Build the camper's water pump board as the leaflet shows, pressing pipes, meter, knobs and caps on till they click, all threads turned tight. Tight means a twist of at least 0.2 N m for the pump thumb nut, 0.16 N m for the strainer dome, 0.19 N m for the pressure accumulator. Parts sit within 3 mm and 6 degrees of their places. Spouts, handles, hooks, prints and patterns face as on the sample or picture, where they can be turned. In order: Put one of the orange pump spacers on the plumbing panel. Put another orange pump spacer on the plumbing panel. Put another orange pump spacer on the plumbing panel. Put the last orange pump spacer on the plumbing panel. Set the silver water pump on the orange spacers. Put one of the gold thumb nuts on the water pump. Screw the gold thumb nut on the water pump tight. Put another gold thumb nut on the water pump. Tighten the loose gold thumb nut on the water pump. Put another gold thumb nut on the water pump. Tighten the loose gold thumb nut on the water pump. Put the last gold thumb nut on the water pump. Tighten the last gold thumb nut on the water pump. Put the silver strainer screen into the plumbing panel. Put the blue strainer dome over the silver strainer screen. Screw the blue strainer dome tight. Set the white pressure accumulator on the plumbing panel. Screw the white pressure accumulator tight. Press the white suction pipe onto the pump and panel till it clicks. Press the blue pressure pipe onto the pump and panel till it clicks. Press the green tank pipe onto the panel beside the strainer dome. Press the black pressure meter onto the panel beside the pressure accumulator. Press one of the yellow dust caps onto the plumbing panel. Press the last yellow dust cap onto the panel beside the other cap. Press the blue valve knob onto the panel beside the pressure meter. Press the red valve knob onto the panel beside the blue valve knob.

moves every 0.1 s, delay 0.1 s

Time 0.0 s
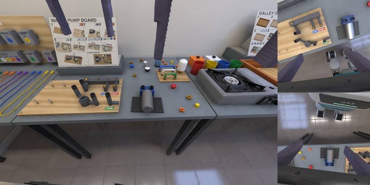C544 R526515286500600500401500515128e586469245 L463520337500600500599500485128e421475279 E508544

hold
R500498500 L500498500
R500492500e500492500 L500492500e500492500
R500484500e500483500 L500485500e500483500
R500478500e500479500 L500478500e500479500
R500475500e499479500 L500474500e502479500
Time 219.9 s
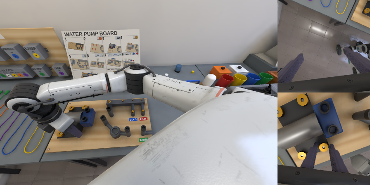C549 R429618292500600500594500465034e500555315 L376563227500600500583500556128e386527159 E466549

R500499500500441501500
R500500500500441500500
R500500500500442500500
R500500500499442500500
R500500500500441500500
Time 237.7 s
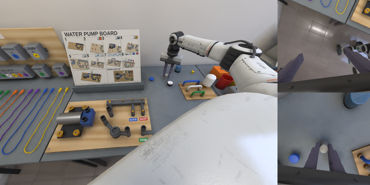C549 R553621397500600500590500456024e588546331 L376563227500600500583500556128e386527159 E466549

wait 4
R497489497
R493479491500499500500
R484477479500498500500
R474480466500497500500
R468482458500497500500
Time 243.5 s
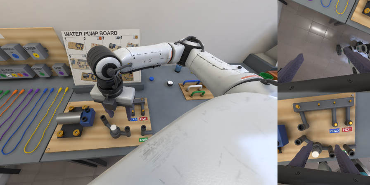C549 R484599306500600502599500483068e545544339 L376563227500600500583500556128e386527159 E466549

R541498549503497499500
R541499549503497499500
R540499548503497499500
R541500548504497499500
R540500549504497499500
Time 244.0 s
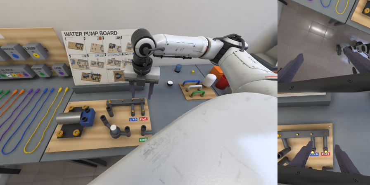C549 R507598333501600507599500489068e578542336 L376563227500600500583500556128e386527159 E466549

R540501549504497499500
R541502549504497499500e533493482
R541503549503498500500e529494482
R540503549503498500500e524495484
R540504548504497499500
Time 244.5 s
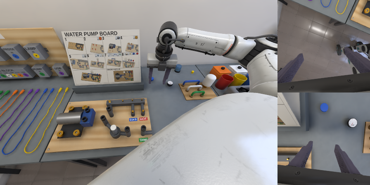C549 R530599360501599513600500494068e598539326 L376563227500600500583500556128e386527159 E466549

R540504548504497499500
R540505548504497500500
R540506549504497500500
R540507549504497500500
R539507548504497500500
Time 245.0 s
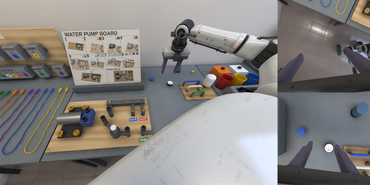C549 R552602387500598519600500499068e605538321 L376563227500600500583500556128e386527159 E466549

R539508548504497500500
R539509548504497500500
R538510548504497500500
R536509547504497499500
R528508537503498499500
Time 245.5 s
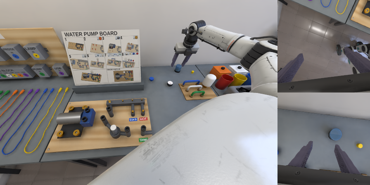C549 R575607414498597525600501505068e600541325 L376563227500600500583500556128e386527159 E466549

R518506526503498500500
R508502514
hold
hold
hold
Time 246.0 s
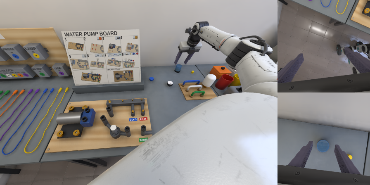C549 R582609423498596527600500508068e592542330 L376563227500600500583500556128e386527159 E466549

hold
hold
R499500500
R498500500
hold
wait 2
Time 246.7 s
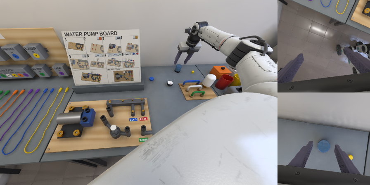C549 R582609423498596528600500507068e592543330 L376563227500600500583500556128e386527159 E466549

R500511500
R501521500
R501525501
R502522500
R501513500
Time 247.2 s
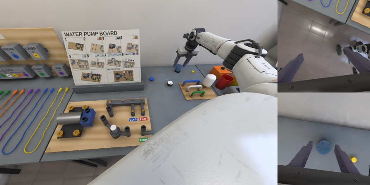C549 R582618423498596527600500507068e591545330 L376563227500600500583500556128e386527159 E466549

R500504500
hold
R500500500500500500494
hold
hold
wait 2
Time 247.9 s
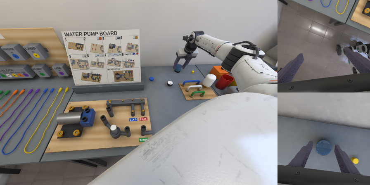C549 R582620423498596528600500508067e590546330 L376563227500600500583500556128e386527159 E466549

R500500500500500500494
hold
R500500500500500500494
hold
R500500500500500500494
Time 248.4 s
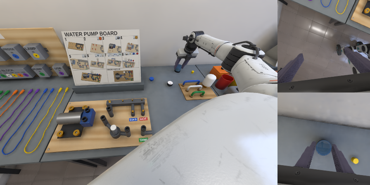C549 R582620424498596528600500508050e590546330 L376563227500600500583500556128e386527159 E466549

hold
R500500500500500500494
hold
R500500500500500500494
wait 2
R497489496500497500500
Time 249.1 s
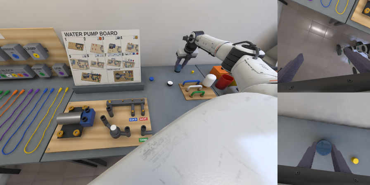C549 R582620424498596528600500508043e590546330 L376563227500600500583500556128e386527159 E466549

R492479491500492500500
R481478480500482500500e523486489
R470483468499472500500
R465486460499467500500
R462486457499464501500
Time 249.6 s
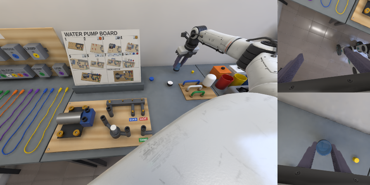C549 R574611415491596527594499533043e600541325 L376563227500600500583500556128e386527159 E466549

R461487456499462501500
R461487456499462500500
R461488456499462500500
R461489455499462501500
R462490455499462501500
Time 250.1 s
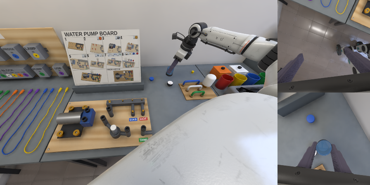C549 R553604391477596515550499587043e609538318 L376563227500600500583500556128e386527159 E466549

R462491455499462500500
R462491455499462500500
R463491455499462500500
R465491456499462500500
R465492456499463500500
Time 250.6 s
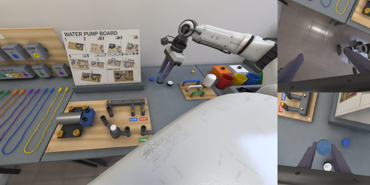C549 R532599366474596495479500598043e606539320 L376563227500600500583500556128e386527159 E466549

R465493456499463500500e479501517
R465493456499463500500
R466493457499463500500
R466495457499463501500
R466495457499463501500
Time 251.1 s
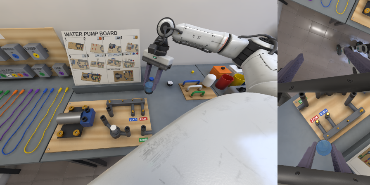C549 R513594341484596478420501559043e593541330 L376563227500600500583500556128e386527159 E466549

R467495458500463500500
R467496459500464500500
R467497458499464500500
R466497458499463501500e443494509
R466498460500463501500e440487504
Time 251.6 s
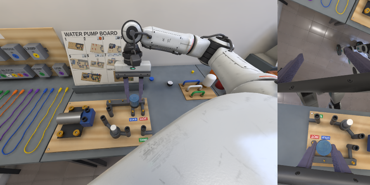C549 R494592317503596472400501491043e566543339 L376563227500600500583500556128e386527159 E466549

R467499460500464500500e439482499
R468502461500465500500e441483494
R473504469500471501500
R480505477499479501500e465496491
R490504488499489501500e484496495
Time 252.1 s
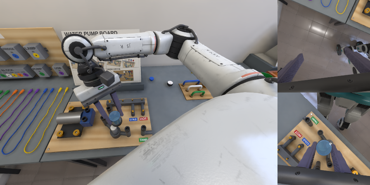C549 R477592297520596481428501431043e533536338 L376563227500600500583500556128e386527159 E466549

R497501496e497498499
hold
hold
hold
hold
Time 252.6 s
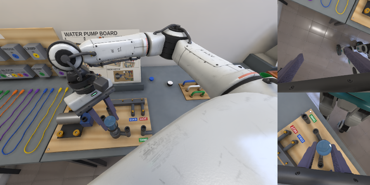C549 R474593293521596482434500424043e528535336 L376563227500600500583500556128e386527159 E466549

hold
R501500500
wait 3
R500506500
R499512500
R499516500
R499517500
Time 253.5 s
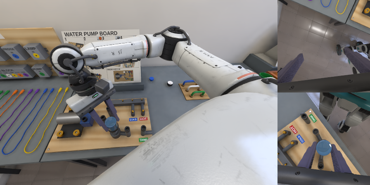C549 R474596293521596482434500424043e529536336 L376563227500600500583500556128e386527159 E466549

R500517500
R500516501
R500515500
R500512500
R500506500
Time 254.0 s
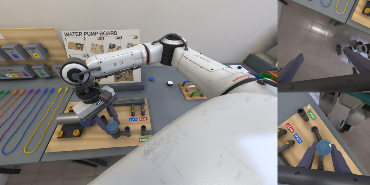C549 R474605293521596482434500424043e529541336 L376563227500600500583500556128e386527159 E466549

R500502500
hold
hold
R500501500500500500512
hold
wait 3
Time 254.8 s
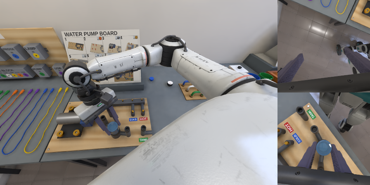C549 R474607293521596482434500424049e529542336 L376563227500600500583500556128e386527159 E466549

hold
R500499500502500503500
R500497500506500507500
R500498500510496512500
R499500501512490515500
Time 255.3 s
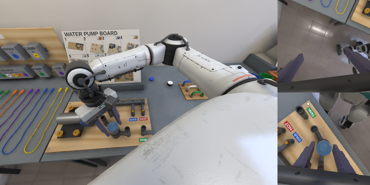C549 R474606293514598488435500424055e531541336 L376563227500600500583500556128e386527159 E466549

R499501501509480513500
R499501501503467506500
R500501500500459501500
R500501500500457500500
R500501500500461500500
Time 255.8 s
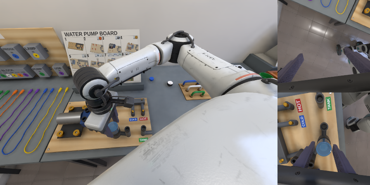C549 R474607294500600500485500401055e535539338 L376563227500600500583500556128e386527159 E466549

R500500500500470500500
R500500500500481500494e500496500
hold
hold
hold
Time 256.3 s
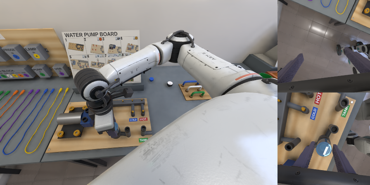C549 R474608294500600500525500403049e535539338 L376564227500600500583500556128e386528159 E466549

R500500500500500500494
hold
R500500500500500500494
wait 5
R500501500
R500502500500504500500
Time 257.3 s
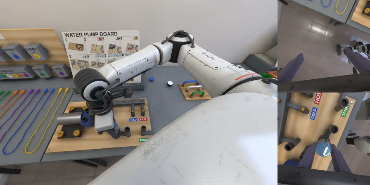C549 R474608294500600500524500403043e535539338 L376564227500600500583500556128e386528159 E466549

R500502500500525500500
R500502500500547500500
R500502500500557500500
R500502500500559500500
R500502500500559500500
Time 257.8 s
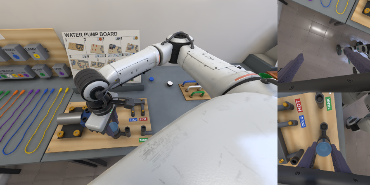C549 R474608294500600500466500406043e535540338 L376564227500600500583500556128e386528159 E466549

R500502500500559500500e500502500
R500502500500559500500
R500502500500559500500
R500502500500559500500
R500502500500558500500
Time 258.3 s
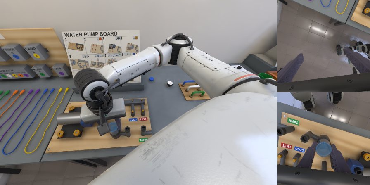C549 R474608294500600500401500489043e535541338 L376563227500600500583500556128e386528159 E466549

R500502500500559500500e500502500
R500502500500559500500
R500502500500559500500
R500502500500559500500
R500502500500559500500
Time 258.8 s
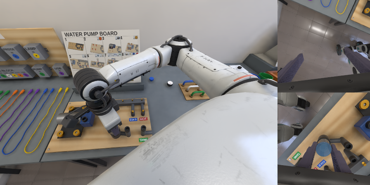C549 R474608294500600500447500585043e535543338 L376563227500600500583500556128e386527159 E466549

R500502500500559500500
R500502500500559500500
R500502500500559500500e501504500
R500502500500559500500
R500502500500559500500
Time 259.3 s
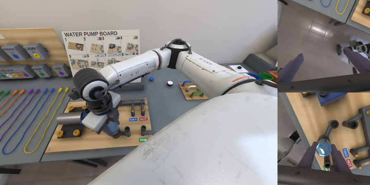C549 R474608294500600500553500585043e535545337 L376563227500600500583500556128e386527159 E466549

R500502500500559500500
R500502500500559500500
R500502500500559500500e501503500
R500502500500557500500
R500502500500547500500
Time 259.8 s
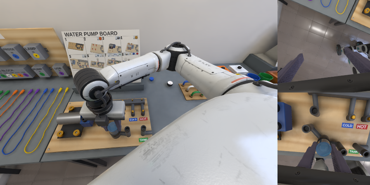C549 R474608294500600500599500490043e535548337 L376563227500600500583500556128e386527159 E466549

R500502500500534500510
R500502500500518500509
R500502500500506500500
hold
hold
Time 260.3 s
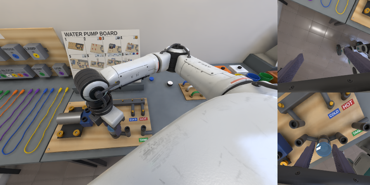C549 R474608294500600500581500441052e535549337 L376563227500600500583500556128e386527159 E466549

hold
R500500500500475500500
R500500500500450500500
R500499500500442500500
R500499500500442500500
R500500500500442500500
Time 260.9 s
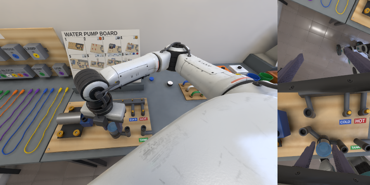C549 R474608294500600500600500497052e535548337 L376563227500600500583500556128e386527159 E466549

R500500500500442500500
R500500500500442500500
R500500500499441500500
R500500500499441500500
R500500500500442501500
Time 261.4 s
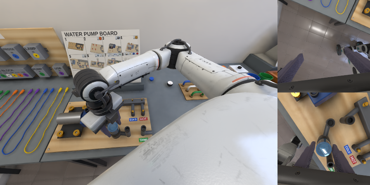C549 R474608294501600500546500589052e535545337 L376563227500600500583500556128e386527159 E466549

R500500500500442501500
R500499500500442500500
R500499500500442500500
R500500500500442500500
R500500500500441500500
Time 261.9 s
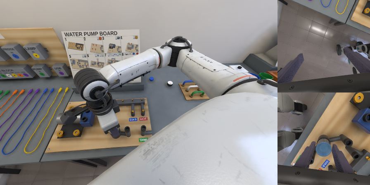C549 R474608294500600500441500581052e535543338 L376563227500600500583500556128e386527159 E466549

R500500500500441500500e499494500
R500500500500442500500
R500500500500442500500
R500500500500442500500
R500499500500442500500
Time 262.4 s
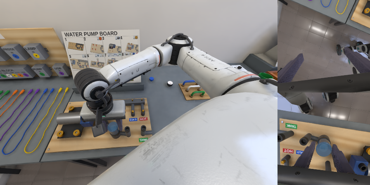C549 R474608294500600500402500481052e535541338 L376563227500600500583500556128e386527159 E466549

R500499500500442500500
R500500500500446500494
R500500500500466500500
hold
hold
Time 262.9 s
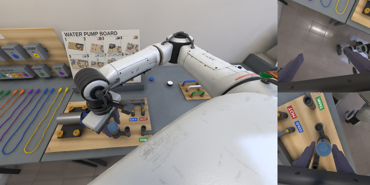C549 R474608294500600500459500409052e535540338 L376563227500600500583500556128e386527159 E466549

R500500500500500499494
hold
R500501500500500500494
hold
R500501500500504500500
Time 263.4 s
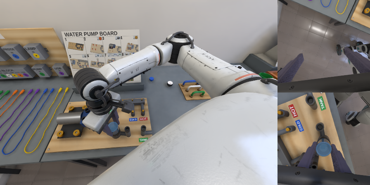C549 R474608294500600500460500408043e535540338 L376563227500600500583500556128e386527159 E466549

R500501500500525500500
R500501500500547500500
R500501500500557500500
R500501500500559500500e500500500
R500501500500559500500
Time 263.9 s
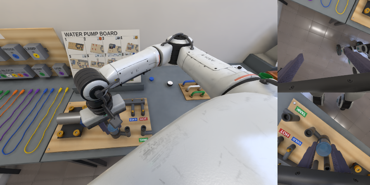C549 R474608294500600500410500456043e535541338 L376563227500600500583500556128e386527159 E466549

R500501500500559500500
R500501500500559500500
R500500500500559499500
R500500500500559499500
R500500500500558499500
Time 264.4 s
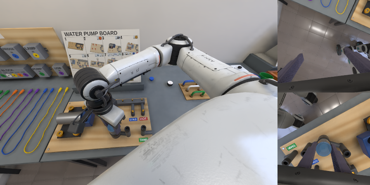C549 R474607294500600500422500563043e535542338 L376562227500600500583500556128e386527159 E466549

R500500500500558499500
R500500500500559499500
R500500500500559500500
R500500500500559500500
R500500500499559500500e501500500
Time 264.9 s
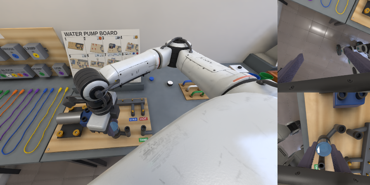C549 R474607294500600500523500597043e535544337 L376562227500600500583500556128e386527159 E466549

R500500500500558500500
R500500500500558500500
R500500500499559500500
R500500500500559500500
R500500500500558500500
